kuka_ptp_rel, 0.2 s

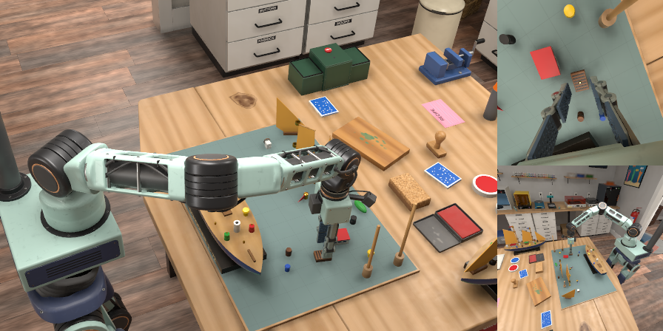R joints -121 -69 -117 85 -65 67 33, 555 -220 63, 0 0 -100, -30 -95 0, 37. Torso joints 441. Base. Camera -90 -999 1254, 35 64 -69, 89 -46 3

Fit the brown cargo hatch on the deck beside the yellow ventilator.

PTP_REL {A1 -0.38, A2 -1.04, A3 -0.83, A4 -0.23, A5 -0.76, A6 -0.91, A7 0.21}
